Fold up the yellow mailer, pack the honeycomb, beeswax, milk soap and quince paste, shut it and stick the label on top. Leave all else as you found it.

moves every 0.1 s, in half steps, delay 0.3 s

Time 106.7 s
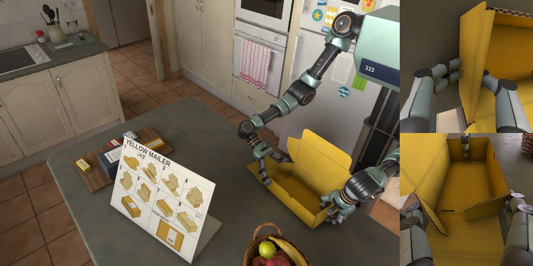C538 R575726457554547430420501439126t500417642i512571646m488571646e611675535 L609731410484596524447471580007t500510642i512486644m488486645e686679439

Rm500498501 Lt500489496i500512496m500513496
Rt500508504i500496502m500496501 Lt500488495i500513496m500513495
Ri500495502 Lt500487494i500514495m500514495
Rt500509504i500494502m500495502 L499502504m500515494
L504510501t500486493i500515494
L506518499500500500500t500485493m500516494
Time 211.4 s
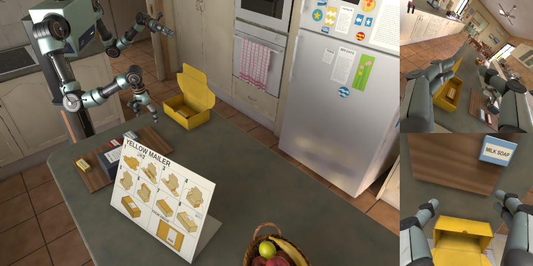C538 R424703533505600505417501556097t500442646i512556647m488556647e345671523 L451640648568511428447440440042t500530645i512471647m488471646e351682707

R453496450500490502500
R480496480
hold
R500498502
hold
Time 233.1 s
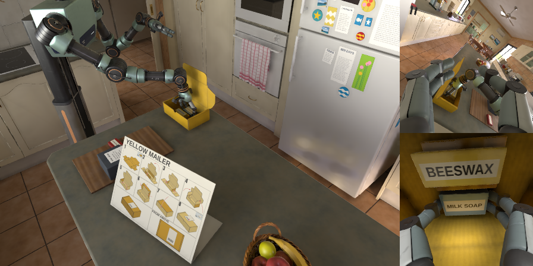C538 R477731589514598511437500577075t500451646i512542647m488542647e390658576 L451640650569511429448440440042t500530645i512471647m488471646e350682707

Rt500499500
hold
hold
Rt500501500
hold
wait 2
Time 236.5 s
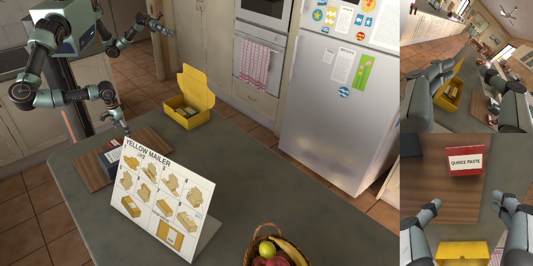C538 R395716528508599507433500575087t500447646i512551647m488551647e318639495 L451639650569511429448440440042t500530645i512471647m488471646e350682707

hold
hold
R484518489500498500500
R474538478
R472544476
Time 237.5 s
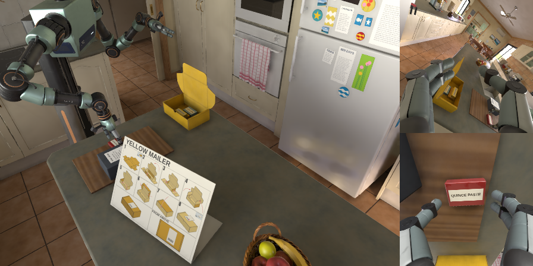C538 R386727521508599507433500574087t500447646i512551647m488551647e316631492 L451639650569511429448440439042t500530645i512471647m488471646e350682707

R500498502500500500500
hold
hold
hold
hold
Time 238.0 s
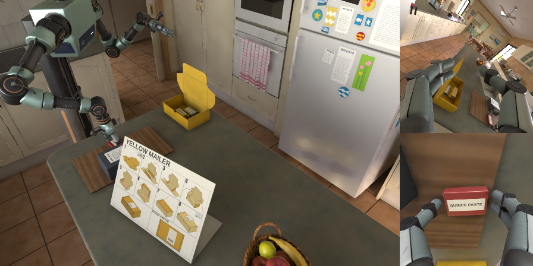C538 R386730520508599507433500574087t500447646i512551647m488551647e314636495 L451639650569511429448440439042t500530645i512471647m488471646e350682707

R497496504
hold
R500496502
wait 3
Rt500509500i500492500m500492500
Rt500512500i500488500m500488500
Ri500488500m500488500
Rt500506500i500495500m500495500
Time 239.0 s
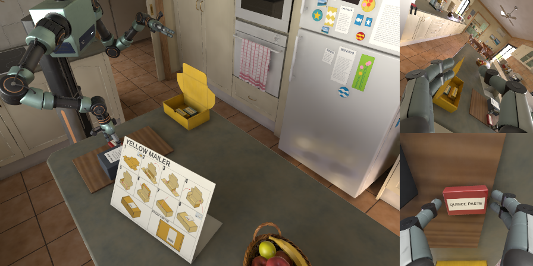C538 R386730520508599507433500574083t500449646i512549647m488549647e314635494 L451639650569511429448440439042t500530645i512471647m488471646e350682707

Rt500494500i500499500m500499500
Rt500501500i500496500m500496500
Rt500509499i500491499m500491499
Rt500517498i500485498m500485498
hold
R498498502t500517498i500484498m500484498
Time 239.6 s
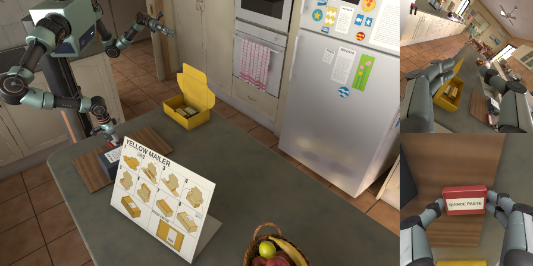C538 R386730520508599507433500574066t500456646i512539647m488539647e314635494 L451640650569511429448440439042t500530645i512471647m488471646e350682707

Ri500485498m500485498
Rt500518498
hold
R501486504
R510462510
R526442524
R547436542
R561438553
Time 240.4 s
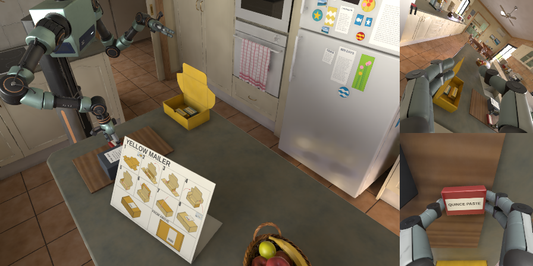C538 R387727521508599507433500574065t500456645i512538647m488538647e316631492 L451639650569511429448440439042t500530645i512471647m488471646e350682707

R564442558
R566452558
R566470556
R569482555
R574492558498502500500
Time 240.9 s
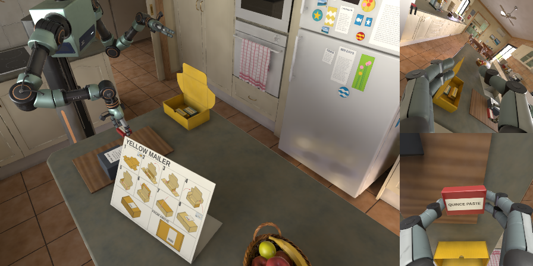C538 R403711534508599507433500574065t500456645i512538647m488538647e322658507 L451639650569511429448440439042t500530645i512471647m488471646e350682707

R579498563
R583498566500502500500
R583498566500502500500
R583498566
R581498563498502500500
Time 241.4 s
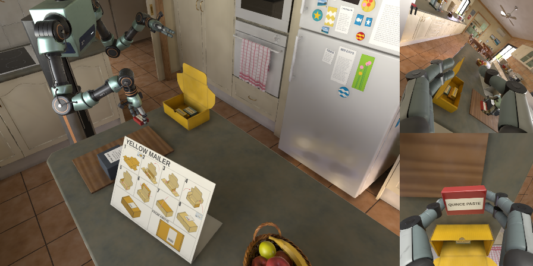C538 R422709548508599507433500574065t500456645i512538647m488538647e345680542 L451640650569511429448440439042t500530645i512471647m488471646e350682707

R583498562
R581498561498502498500
R583498562500502498500
R583498562500504498500
R583498562
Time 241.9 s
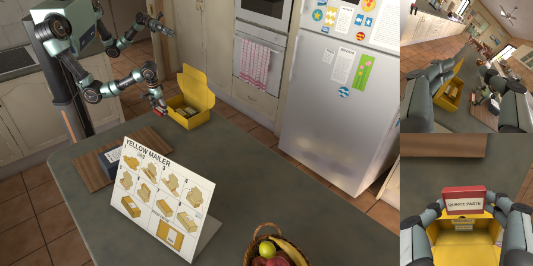C538 R447710567507599507434500576065t500456645i512538647m488538647e367677566 L451640650569511429448440439042t500530645i512471647m488471646e350682707

R581498561
R580498559500502498500
R572498555
R546496534500502498500
R516496511
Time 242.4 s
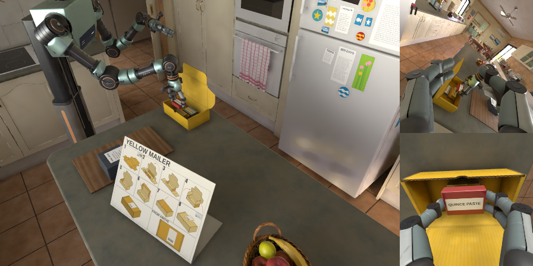C538 R470710584507600507436499577065t500456645i512538647m488538647e386662577 L451640650569511429448440439042t500530645i512471647m488471646e350682707

hold
hold
hold
hold
R498500498
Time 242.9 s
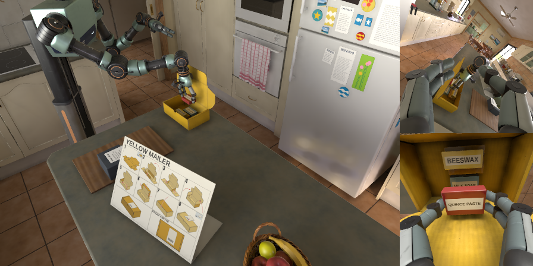C538 R476710589508599507436500577065t500456645i512538647m488538647e392655579 L451640650569511429448440440042t500530645i512471647m488471646e350682707

R496500497
hold
hold
hold
hold
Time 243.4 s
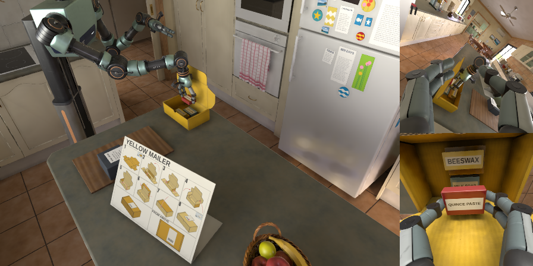C538 R476710588508599507436500577065t500456645i512538647m488538647e392656578 L451640650569511429448440440042t500530645i512471647m488471646e350682707

R498522498
R498544498
R496554499
R496550499
R496538499
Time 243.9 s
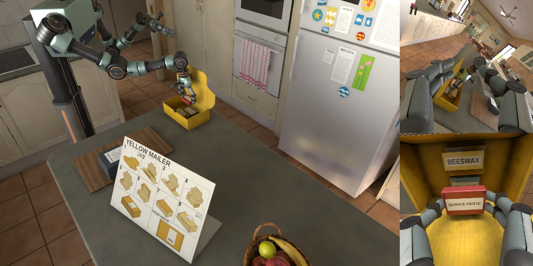C538 R476715588508599507436500577065t500456645i512538647m488538647e392656578 L451640650569511429448440440042t500530645i512471647m488471646e350682707

R498522500
R498514500
R496512499
R496506499
hold
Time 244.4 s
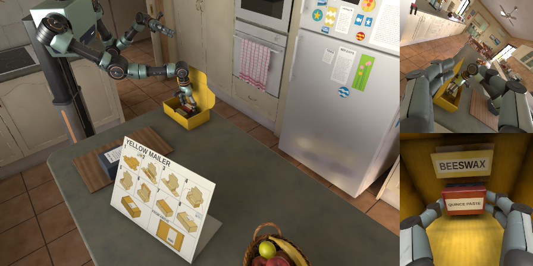C538 R476724588508599507437500577065t500456645i512538647m488538647e393655577 L451640650569511429448440440042t500530645i512471647m488471646e350682707

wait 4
R496496499
hold
hold
Rt500513499i500489499m500489499
Rt500504500i500496500m500496500
Rt500499500i500501500m500501500
Rt500498500i500502500m500502500
Rt500497500i500503500m500503500
Rt500496500i500504500m500504500
Rt500494500i500509500m500509500
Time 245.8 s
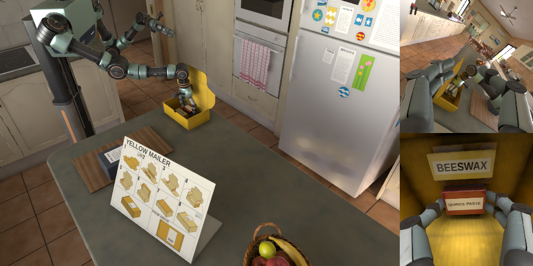C538 R476726588508599507437500577070t500453646i512540647m488540647e393655577 L451640650569511429448440440042t500530645i512471647m488471646e350682707

Rt500497500
Rt500499500
Rt500501500
hold
hold
R494460499 L486508497520518494500
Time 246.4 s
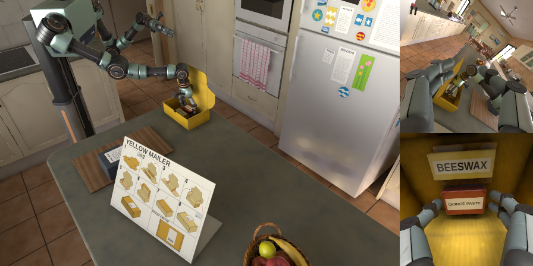C538 R476726588508599507437500577082t500449646i512549647m488549647e393655577 L451640650569511429448440440042t500530645i512471647m488471646e350682707

R491422496 L476516499539538488500
R486410491 L472522507542548482500
R478420485500500498500 L471524512538550481500
R466438475500500492500 L470522516530544482500
R455456462501502486500 L472518517520538484500
R444462456501502484500 L474516517515536485500
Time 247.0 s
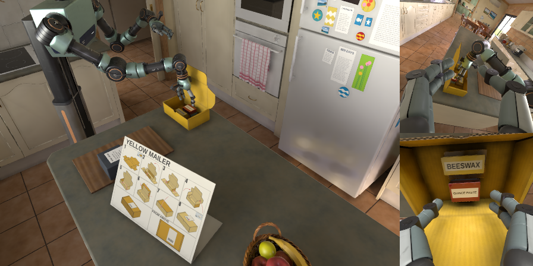C538 R473707586511599507437501577082t500449646i512549647m488549647e389659578 L445645652543529415421467449042t500530645i512471647m488471646e357675720

R436458452502502480500 L471512525515540478500
R431454445501502476500 L464508536514548472500
R436442454513510476500 L460504547507552467500
R447424469535522478500 L458502557499554463500
R462412486553532490500 L459500563494554458500
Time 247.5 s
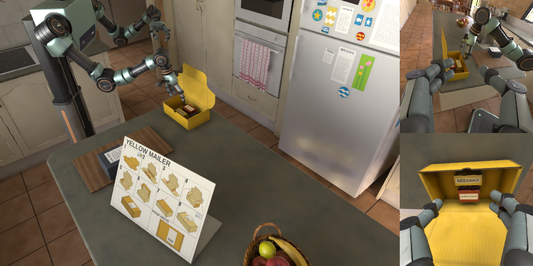C538 R458696574529595508440512579082t500449646i512549647m488549647e372674574 L436649659515535408402491480042t500530645i512471647m488471646e360668730

R475412501562534506500 L462500566488550457500
R480410506566534517500 L470500557485540462500
R478410508562534527500 L480500539489526475500
R474408507558534534500 L485500522493514486500
R471408504553532539500 L491498506497506493500
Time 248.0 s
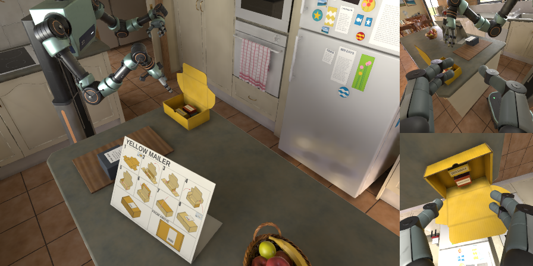C538 R450675573538584538463476590082t500449646i512549647m488549647e366675548 L427650674488527405405524519042t500530645i512471647m488471646e360660740

R467414502548530544500
R465428499543526548500
R465450499539524551500
R464474497536522556500
R462492494534520556500
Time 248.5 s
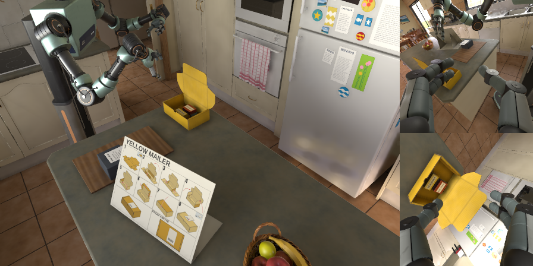C538 R441651575522571567511430570082t500449646i512549647m488549647e370664530 L425650677483525405408531525042t500530645i512471647m488471646e360659741

R461498492534520556500
R460500488532518555500 L496498499
R458502485533518558500
R460502484533516558500
R461502482531514557500
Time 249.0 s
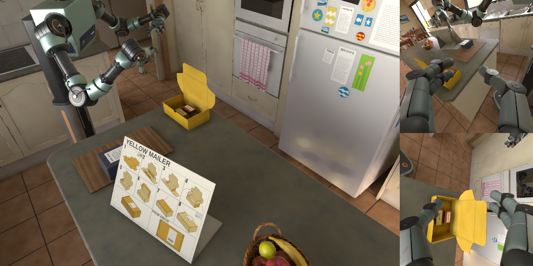C538 R432649574505556583555429545082t500449646i512549647m488549647e364661520 L426650677483525405408531525042t500530645i512471647m488471646e360659741

R461502480529512559500
R462502478529510561500
R473500484520506545500
R487500493508502520500
hold
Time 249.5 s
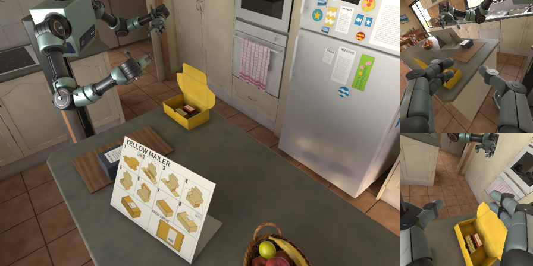C538 R422649569493530595590462519082t500449646i512549647m488549647e351659512 L426650677483525405408531525042t500530645i512471647m488471646e360659741

R498498502
hold
hold
hold
L496498497
